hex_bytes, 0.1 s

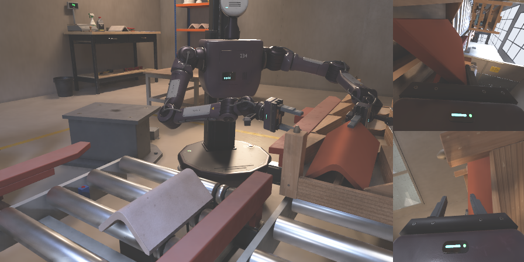R 338 289 988, 70 8 -71, 7 98 18, 56. L 528 324 1007, -66 22 -72, -10 -97 -20, 31. Camera 919, 0 31 95, 100 0 0

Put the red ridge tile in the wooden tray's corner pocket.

7FF8008018008008007EB7FB7BC7E67A680580DFFF
